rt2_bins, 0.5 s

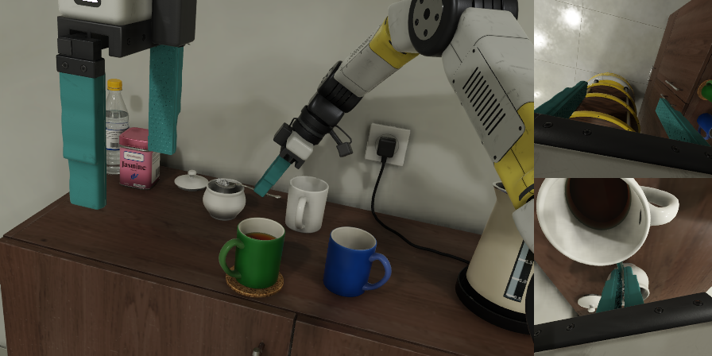R 546 -681 894, 49 9 -87, -17 98 0, 7. L 510 -57 1185, 0 0 -100, 0 -100 0, 110. Camera 309 318 1363, 20 -89 -40, -96 -27 11

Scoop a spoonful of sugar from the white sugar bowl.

0 127 128 130 130 116 128 255 128 128 128 128 128 128 0
